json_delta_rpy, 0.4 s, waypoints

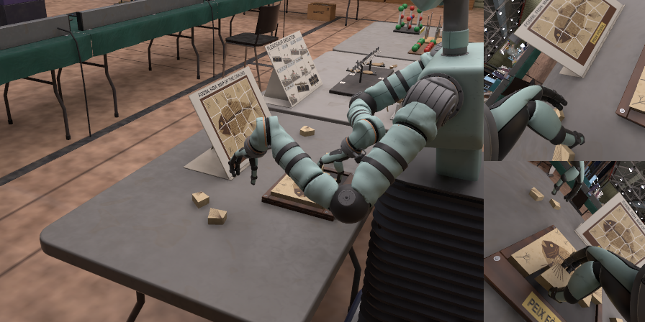R 318 145 67, -1 0 -100, 100 5 -1, 36, tips 13 15 104, 18 63 105, 3 64 105. L 520 305 103, 0 0 -100, -94 34 -1, 56, tips 13 -5 105, 18 -73 105, 3 -74 106. Base. Camera -56 1443 771, 41 -80 -44, -88 -47 2

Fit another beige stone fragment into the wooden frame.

{"right": {"position": {"x": -3.7, "y": 7.1, "z": -2.0}, "rotation": {"roll": -0.3, "pitch": -0.4, "yaw": -5.0}, "grip": 0.26, "thumb": {"thumb_x": 1.1, "thumb_y": 17.1, "thumb_z": -3.9}, "index": {"index_x": -0.4, "index_y": -11.6, "index_z": -2.1}, "middle": {"middle_x": 0.1, "middle_y": -6.6, "middle_z": -1.7}}, "left": {"position": {"x": 0.6, "y": -1.3, "z": 0.1}, "grip": 0.69, "thumb": {"thumb_x": 0.0, "thumb_y": 0.5, "thumb_z": 0.0}, "index": {"index_x": 0.0, "index_y": 0.3, "index_z": 0.0}, "middle": {"middle_x": 0.0, "middle_y": 0.2, "middle_z": 0.0}}, "base": {"forward": 0.0, "left": -0.5, "turn_left": 0.0}}
